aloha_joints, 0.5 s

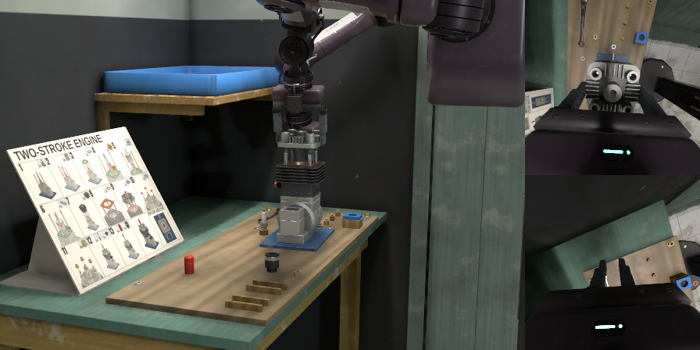R joints 100 40 -134 76 -69 6 -126, 515 -400 134, -9 -28 -96, -95 31 0, 22. L joints 99 5 -101 89 -68 9 -91, 443 -105 245, 1 -21 -98, -100 -5 0, 91. Torso joints 808. Base. Camera -92 1596 475, 34 -92 -17, -94 -35 0
[1.721, 0.083, -1.761, 1.555, -1.185, 0.157, -1.590, 0.83, 1.751, 0.697, -2.338, 1.329, -1.211, 0.105, -2.207, 0.20, 0.808, 0.000, 0.000, 0.000]

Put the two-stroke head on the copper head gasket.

[1.660, 0.072, -1.809, 1.530, -1.132, 0.107, -1.614, 0.73, 1.750, 0.696, -2.338, 1.328, -1.210, 0.105, -2.207, 0.20, 0.808, 0.000, 0.000, 0.000]
